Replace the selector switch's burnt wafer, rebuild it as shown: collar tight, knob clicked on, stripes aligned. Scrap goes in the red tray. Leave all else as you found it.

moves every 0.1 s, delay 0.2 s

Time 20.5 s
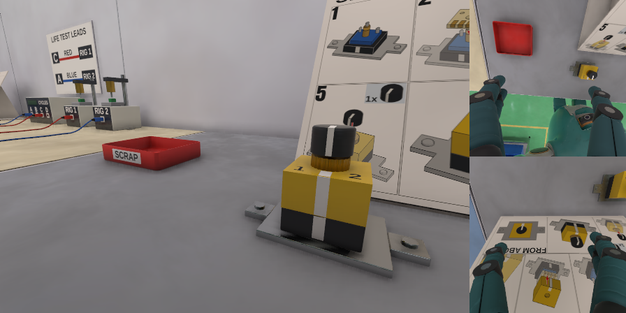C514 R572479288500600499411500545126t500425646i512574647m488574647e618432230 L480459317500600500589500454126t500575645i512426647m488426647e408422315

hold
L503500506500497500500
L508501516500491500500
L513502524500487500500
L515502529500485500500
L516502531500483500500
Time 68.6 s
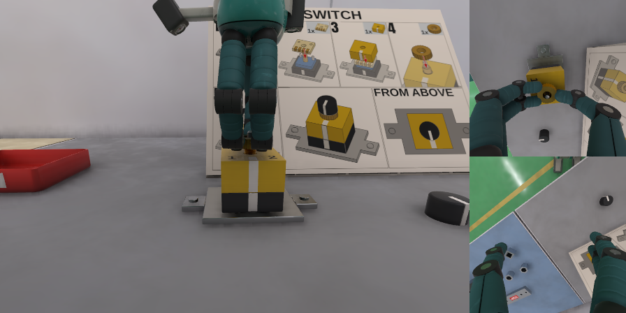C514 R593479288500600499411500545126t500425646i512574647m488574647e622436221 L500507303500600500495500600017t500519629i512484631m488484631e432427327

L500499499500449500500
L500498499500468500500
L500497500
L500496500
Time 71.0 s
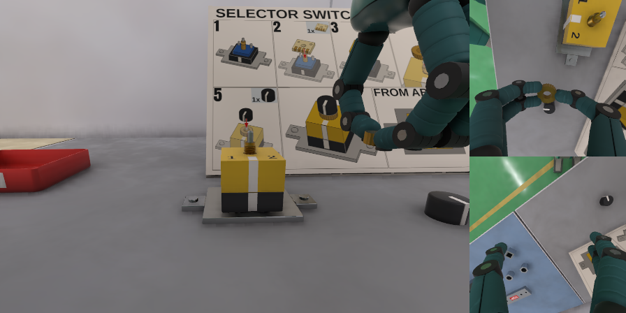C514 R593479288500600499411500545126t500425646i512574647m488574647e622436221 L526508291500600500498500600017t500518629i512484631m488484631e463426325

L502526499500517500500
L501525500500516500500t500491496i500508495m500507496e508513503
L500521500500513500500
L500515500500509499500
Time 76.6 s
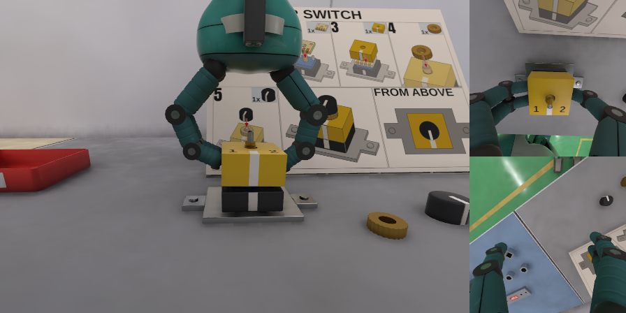C514 R593479288500600499411500545126t500425646i512574647m488574647e622436221 L499509302500600500600500502052t500538636i512469631m488469630e431437331

L496472502
L490480504
L479490509
L470497513
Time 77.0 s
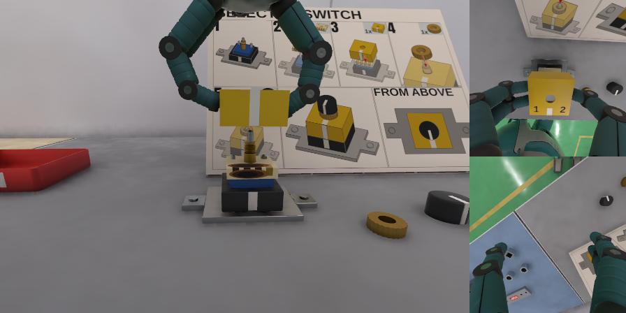C514 R593478288500600499411500545126t500425646i512574647m488574647e622436221 L498497303500600500600500502052t500538636i512469631m488469630e426432328

L460500517500500499500
L454501519
L453502519
L457505518500500500500
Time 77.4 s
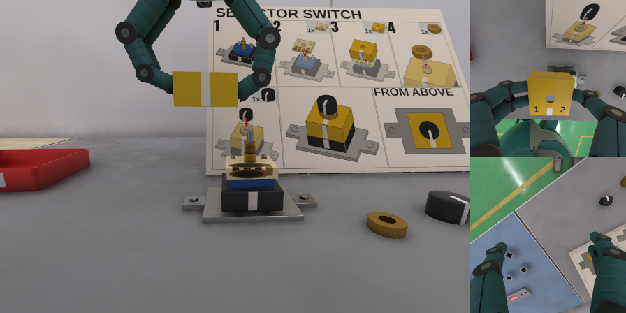C514 R593479289500600499411500545126t500425646i512574647m488574647e622436221 L484495310501600500600499502052t500538636i512469631m488469630e406435321

L465512515
L472519512
L480527509500500500500
L487533507
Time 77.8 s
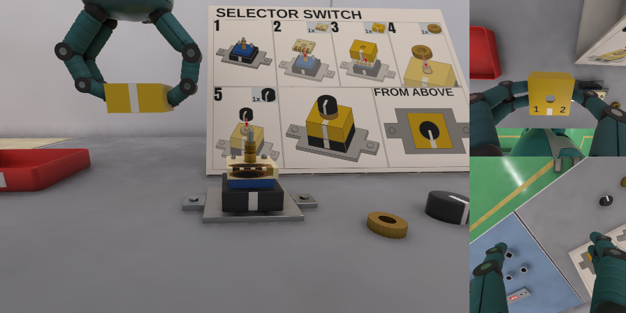C514 R593478288500600499411500545126t500425646i512574647m488574647e622436221 L467499317502600500600498502052t500538636i512469631m488469630e390440310

L493536504
L497534501
L500527500
L500518500
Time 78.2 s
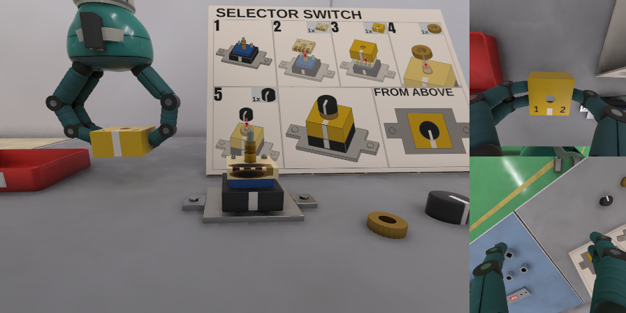C514 R593478288500600499411500545126t500425646i512574647m488574647e622436221 L461513319502600500600498502052t500538636i512469631m488469630e387443308

L500509500
hold
hold
Lt500496499i500502499m500502499
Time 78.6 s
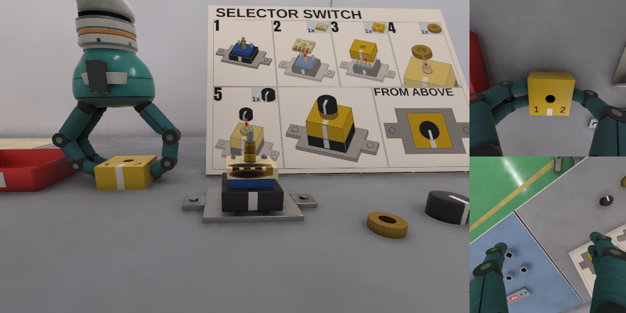C514 R593478288500600499411500545126t500425646i512574647m488574647e622436221 L461520319502600500600498502051t500538636i512469630m488469630e388444309

Lt500500501i500501500m500501500
L500500500500499500500t500502502i500499501m500499501
L500499500t500502503i500497503m500497503
L500490500t500504505i500496505m500496505
L500480500t500504505i500494508m500494508
L502469499t500501501m500495507
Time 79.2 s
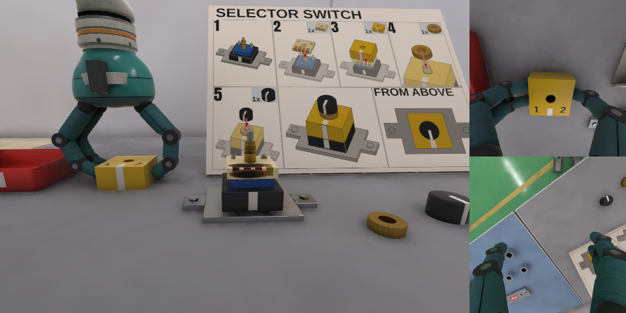C514 R593479289500600499411500545126t500425646i512574647m488574647e622436221 L461519319502600500600498503057t500540638i512467632m488467632e388444309

L504463498t500498499
L510464495t500497498e507489503
L517470493i500500501e514490511
L525477490500500501500e523490519
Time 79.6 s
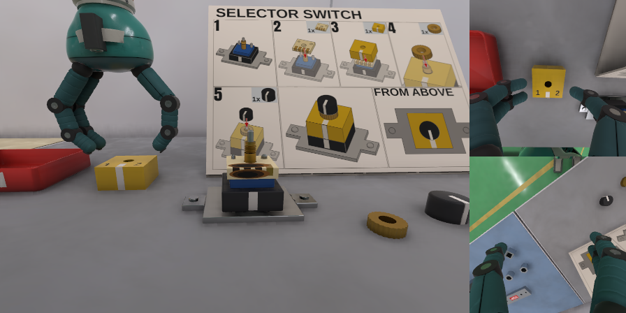C514 R593478288500600499411500545126t500425646i512574647m488574647e622435221 L463506319502600500600498503064t500542641i512461639m488461640e388441308

L531486486
L540492483t500500499
L546497481
L547499480500501501500e556490527
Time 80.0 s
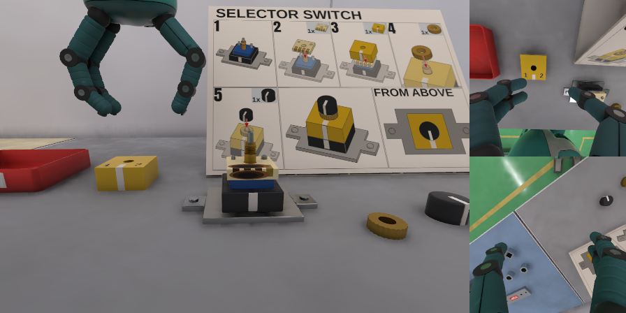C514 R593479288500600499411500545126t500425646i512574647m488574647e622436221 L474497313501600500600499503062t500540640i512461640m488461640e402436318

L544501481e555489520
L536503485e544492513
L526506489
L514515494
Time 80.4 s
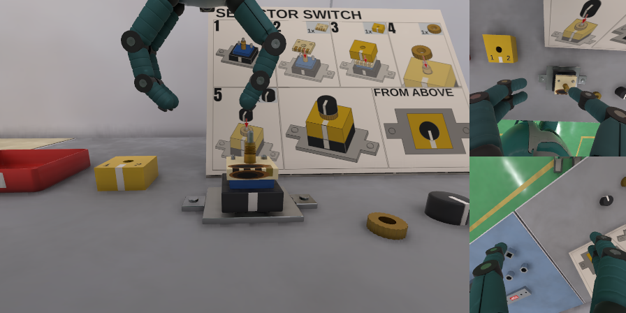C514 R593479288500600499411500545126t500425646i512574647m488574647e622436221 L494497305500600500600500502062t500540639i512461640m488461640e424432327

L506524498
L502527500
L500527500
L500524500
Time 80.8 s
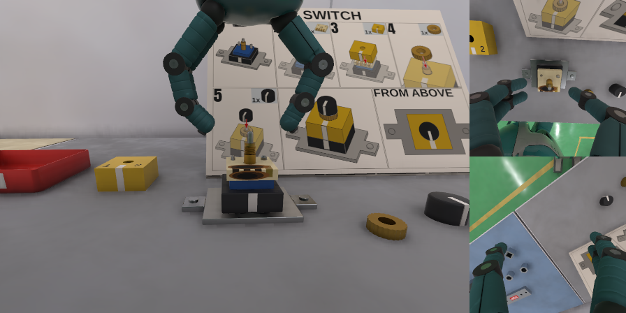C514 R593479288500600499411500545126t500425646i512574647m488574647e622436221 L500505303500600500600500502062t500540639i512461640m488461640e431436330

L500520500
L500511500
hold
hold
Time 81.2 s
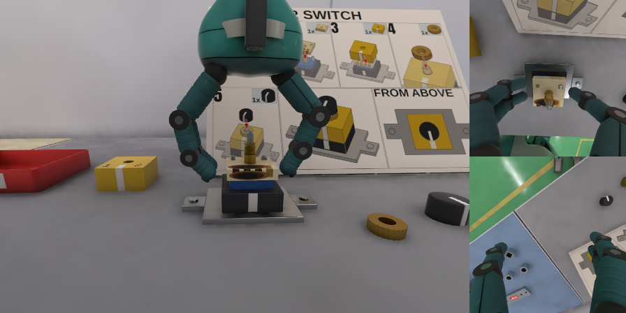C514 R593479288500600499411500545126t500425646i512574647m488574647e622436221 L500514302500600500600500502062t500540639i512461640m488461640e432440332

L500500500t500498497i500504494m500504494
Lt500495493i500505493m500505493
Li500504493m500505493
Lt500497496i500504495m500505495
Lt500498498i500504497m500505497
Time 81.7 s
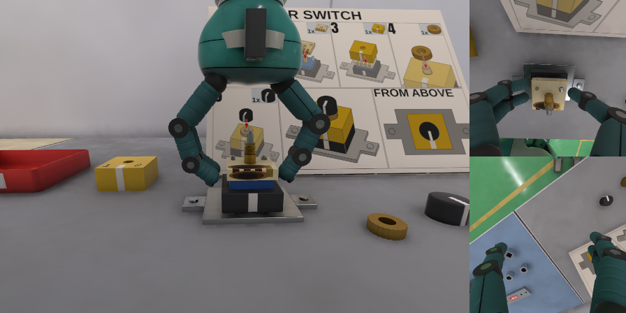C514 R593479288500600499411500545126t500425646i512574647m488574647e622436221 L500514302500600500600500502054t500537634i512466634m488466634e432440332

Lt500498498i500505499m500504499
Lt500498498i500505500m500505500
Lt500497499i500505500m500505500
Lt500499501i500502500m500505500
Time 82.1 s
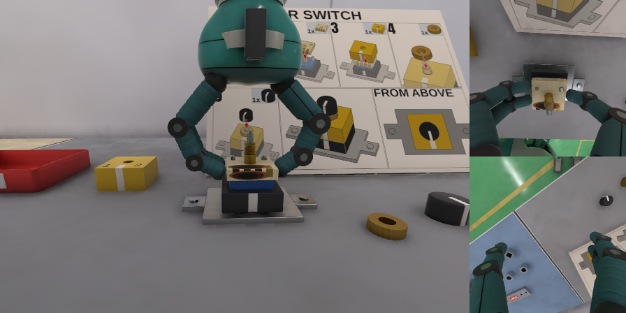C514 R593479288500600499411500545126t500425646i512574647m488574647e622436221 L500514302500600500600500502046t500534630i512471631m488471631e432440332

Li500501499m500501499
Lt500497500i500503499m500502499
Lt500494499i500504498m500503498
hold
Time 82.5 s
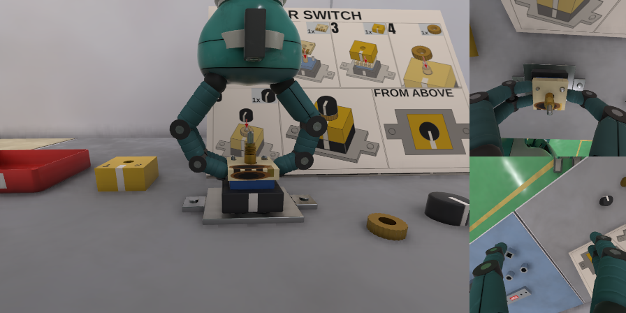C514 R593479288500600499411500545126t500425646i512574647m488574647e622436221 L500514302500600500600500502044t500534631i512472631m488473631e432440332

Lt500495498i500505499m500504499
Lt500495497
hold
hold
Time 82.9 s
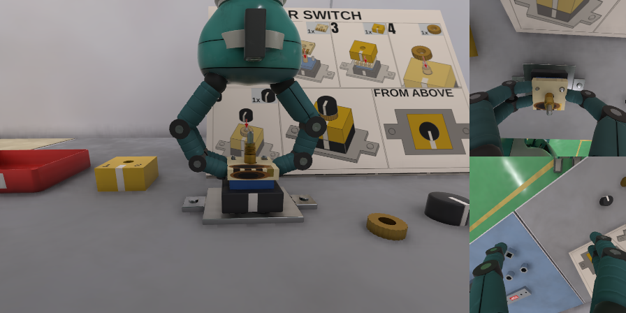C514 R593479288500600499411500545126t500425646i512574647m488574647e622436221 L500514302500600500600500502042t500532631i512473631m488473630e432440332

L500492500e500492497
L500483500
L500475499
L499472500
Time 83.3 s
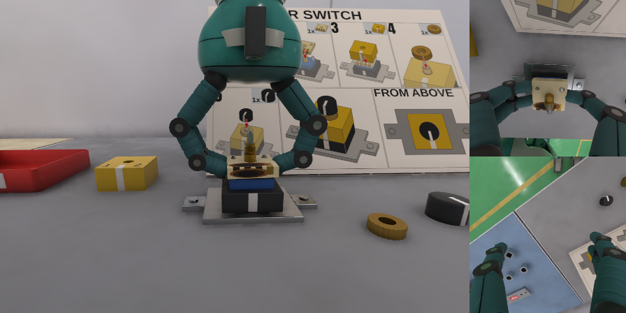C514 R593479288500600499411500545126t500425646i512574647m488574647e622436221 L500512302500600500600500502042t500532630i512473631m488473631e431438331

L496475501
L491482503
L481490505
L471497508
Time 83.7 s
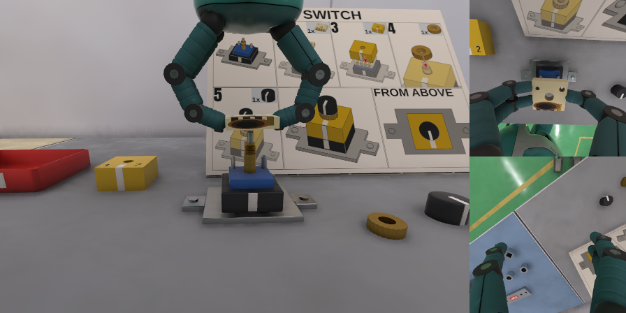C514 R593479288500600499411500545126t500425646i512574647m488574647e622436221 L498501303501600500600499502042t500532630i512473631m488473631e427434329

L461500512
L455500514
L452500514
L451501514
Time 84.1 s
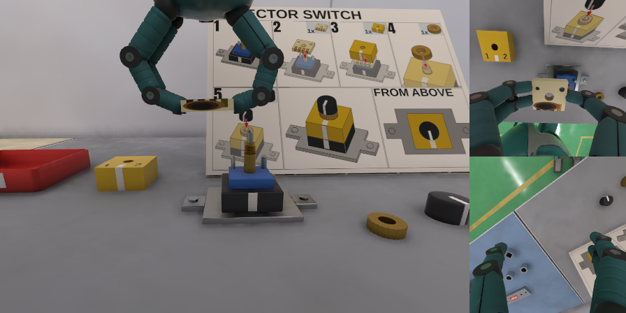C514 R593479288500600499411500545126t500425646i512574647m488574647e622436221 L485499307501600500600499502042t500532630i512473631m488473631e408436322

L451500515
L451500515
L451500514
L452500515e466510457
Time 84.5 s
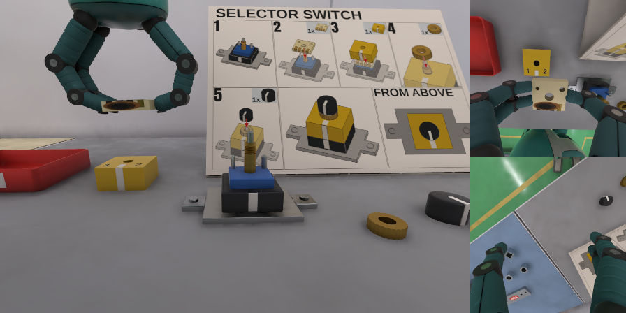C514 R593479288500600499411500545126t500425646i512574647m488574647e622436221 L463499314501600500600499502042t500532630i512473631m488473631e386440306

L452500515500501501500
L452500515
L451501514
L454501514500500500500
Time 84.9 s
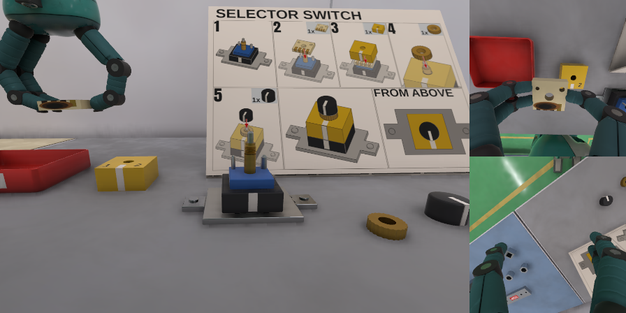C514 R593479288500600499411500545126t500425646i512574647m488574647e622436221 L442500320500600500600500502042t500532630i512473631m488473631e373445287

L461505512e490507474
L469510509e494507482
L479518507
L486524505
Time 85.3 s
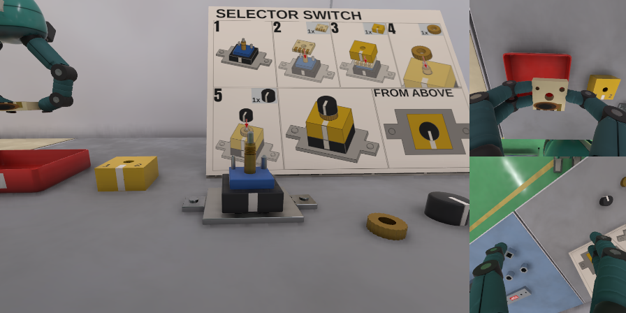C514 R593479288500600499411500545126t500425646i512574647m488574647e622436221 L423501326500600500600500502042t500532630i512473631m488473631e368448275

L493524502
L498520501
L500511500
hold
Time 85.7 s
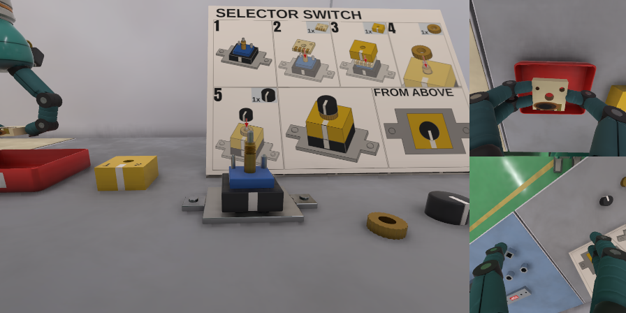C514 R593479288500600499411500545126t500425646i512574647m488574647e622436221 L418511328500600500600500501042t500532630i512473631m488473631e368447273

L500500500
hold
hold
L503499496
L507498491500499500500
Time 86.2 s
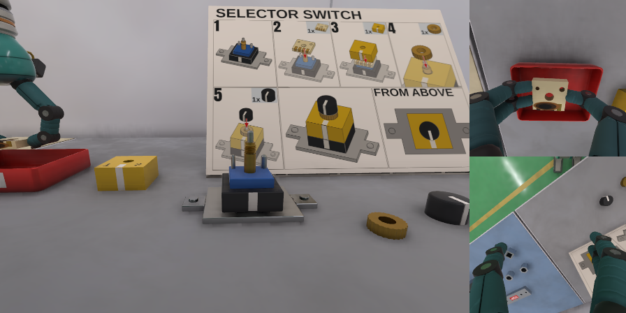C514 R593479288500600499411500545126t500425646i512574647m488574647e622436221 L418513328500600500600500501042t500532630i512473631m488473631e368447273

L508499489500498500500
L506501490e499503497
L504502494e499504499
hold
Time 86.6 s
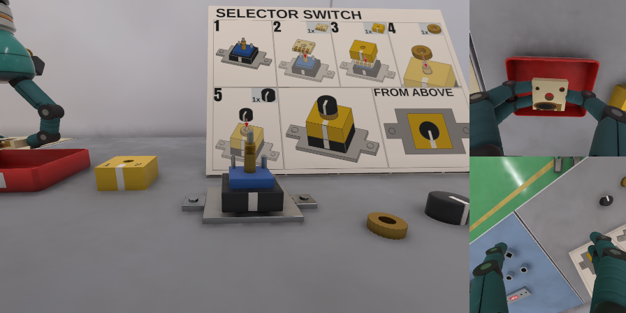C514 R593479288500600499411500545126t500425646i512574647m488574647e622436221 L420512324500600500600500503042t500532630i512473631m488473631e367447272

hold
hold
hold
L500507500500499500500
L500514501
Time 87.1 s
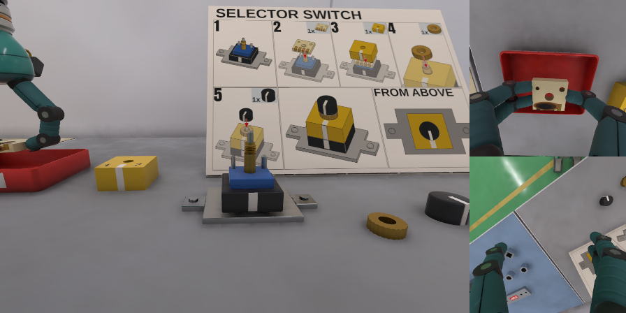C514 R593479288500600499411500545126t500425646i512574647m488574647e622436221 L421513323500600500600500503042t500532630i512473631m488473631e367448272

L500516501
L500514500
L500512499
L500510500
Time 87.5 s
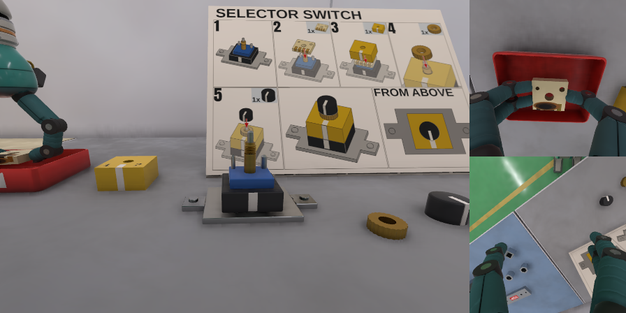C514 R593479288500600499411500545126t500425646i512574647m488574647e622436221 L421518323500600500600500504042t500532630i512473631m488473631e368447273

L500507500
hold
hold
Lt500497499i500503499m500503499
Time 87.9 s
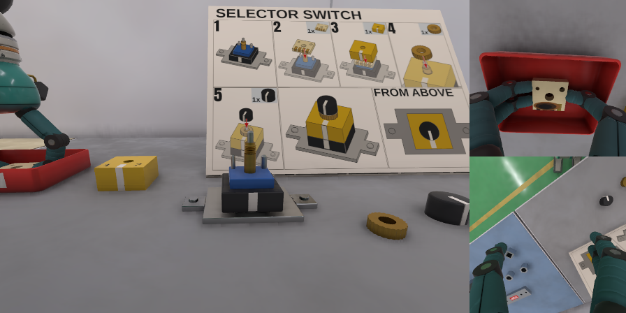C514 R593479288500600499411500545126t500425646i512574647m488574647e622436221 L421522323500600500600500504042t500532630i512473630m488473630e368446273

Lt500499500i500501500m500501500
L501501500500499500500t500501501i500499500m500499500
L500499500t500502503i500498500m500498500
L500491500t500503505i500497500m500496500
L500482500t500503505i500497500e498504496
L501476501500497500500t500500502i500496502m500496502e498504497
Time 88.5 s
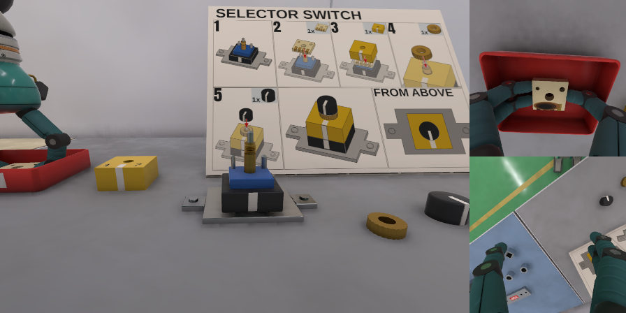C514 R593479288500600499411500545126t500425646i512574647m488574647e622436221 L421521323500600500600500505045t500534631i512472630m488472630e368446273

L502475504500493500500t500499499i500495504m500496504e500500501
L507482510499489500500i500496503e503498512
L512491517499486500500t500500499e506497522
L515497523500483500500e509496528
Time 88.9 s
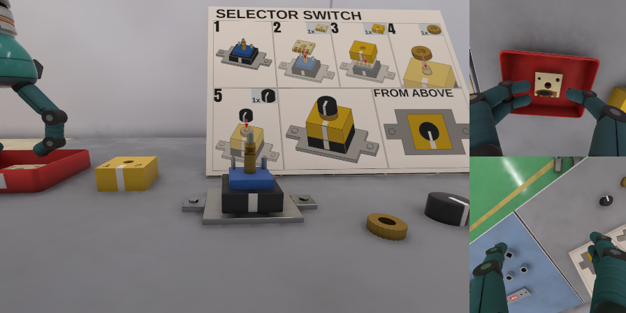C514 R593479288500600499411500545126t500425646i512574647m488574647e622436221 L422511325500600500599500512051t500535634i512467633m488467633e368447274

L516499525500482500500
L516500526500482500500
L516500526500481500500
L517500526500481500500
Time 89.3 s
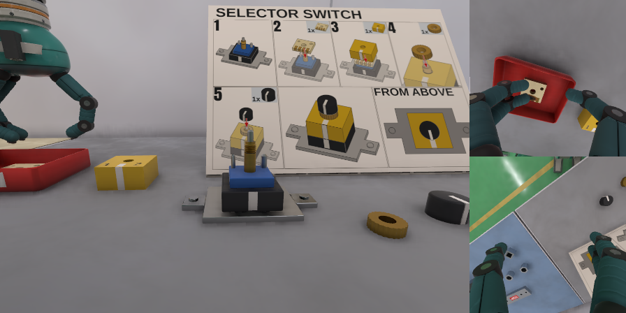C514 R593478288500600499411500545126t500425646i512574647m488574647e622436221 L429509334500600500593500536052t500535633i512466634m488466634e373445287

L517500525500482500500
L517500526501481500500
L517499526501481500500
L517499526500482500500
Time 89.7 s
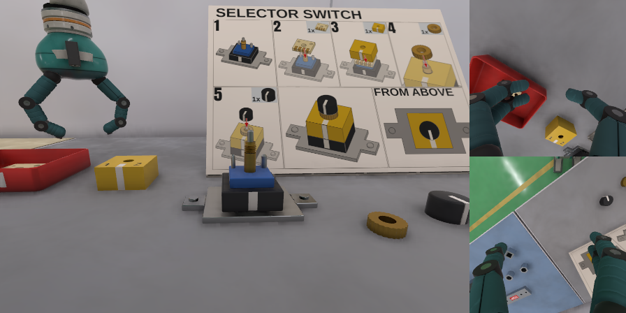C514 R593478289500600499411500545126t500425646i512574647m488574647e622436221 L436510346500600499579500561052t500535633i512466634m488466634e380443299

L517500525500482500500
L517500525500481500500
L517500526501481500500
L517500526501482500500e522497520
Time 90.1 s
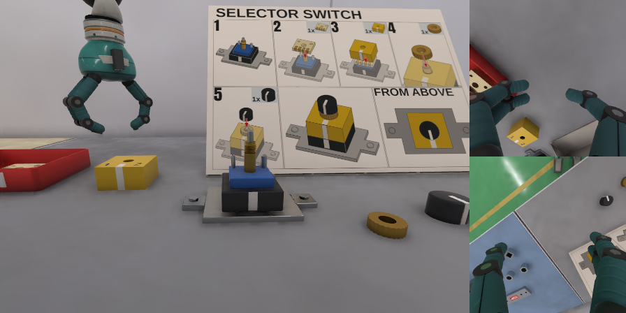C514 R593478289500600499411500545126t500425646i512574647m488574647e622436221 L443510357500600499559500581052t500535633i512466634m488466634e388443309

L517500525500482500500
L517499525500482500500
L517500524500482500500
L519499524501481500500
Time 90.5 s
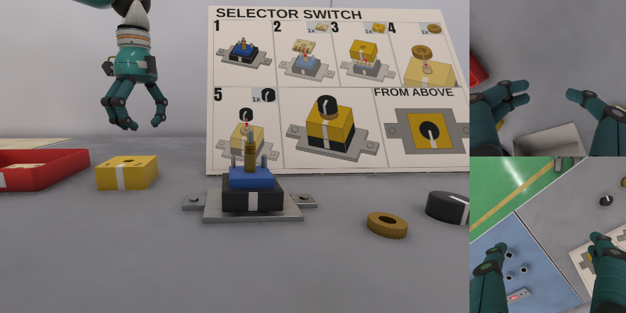C514 R593479288500600499411500545126t500425646i512574647m488574647e622436221 L451510368500600499534501594052t500535633i512466634m488466634e398442318

L520500524501481500500
L521500523500482500500
L521500522500482500500
L522500521500481500500
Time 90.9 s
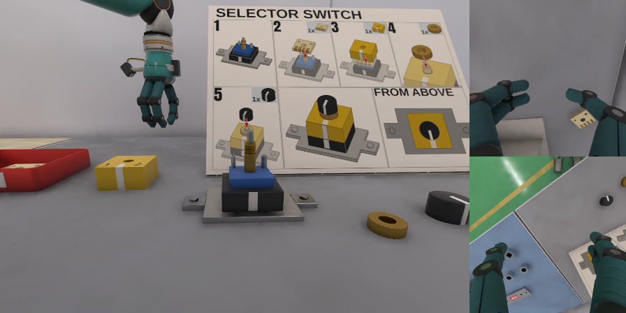C514 R593479288500600499411500545126t500425646i512574647m488574647e622436221 L459510379500600500506500600052t500535633i512466634m488466634e410443325

L524500519501481500500
L526499518501482500500
L526499516500482500500
L527500513500481500500
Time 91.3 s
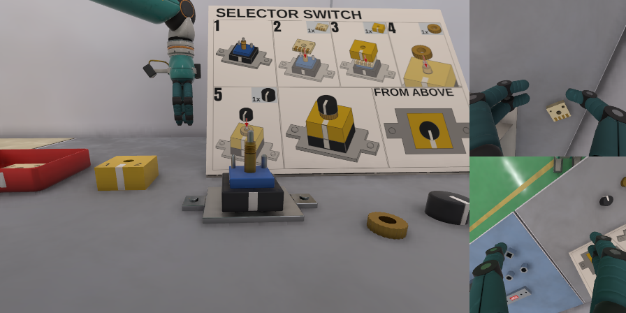C514 R593479288500600499411500545126t500425646i512574647m488574647e622436221 L470510387500600500477500597052t500535633i512466634m488466634e423445331

L528501511500482500500
L524504508501484500500e528500505
Re499497499 L518508505501486500500e519502504
L511513502500488500500e511506502
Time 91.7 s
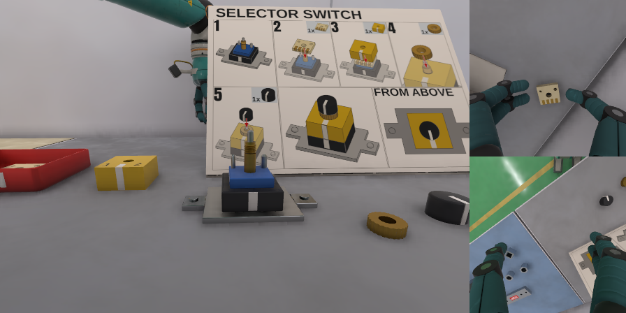C514 R593479288500600499411500545126t500425646i512574647m488574647e622436221 L481510393500600499452501588052t500535633i512466634m488466634e437446334

L504517501500491500500
L501513501500495500500
L500504500
hold
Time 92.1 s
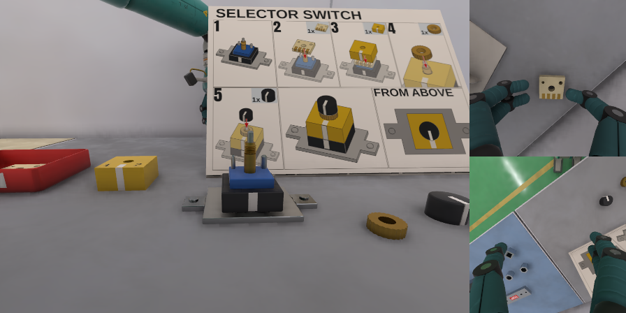C514 R593479288500600499411500545126t500425646i512574647m488574647e622435221 L485516394500600500438500579052t500535633i512466634m488466634e440449335

hold
hold
L502505505
L503511509500501500500
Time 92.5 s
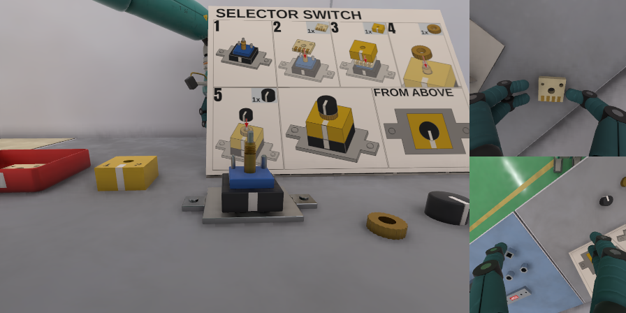C514 R593479288500600499411500545126t500425646i512574647m488574647e622435221 L485516394500600500438500578052t500535633i512466634m488466634e440449335

L503516507
L501516503
L500510501
hold
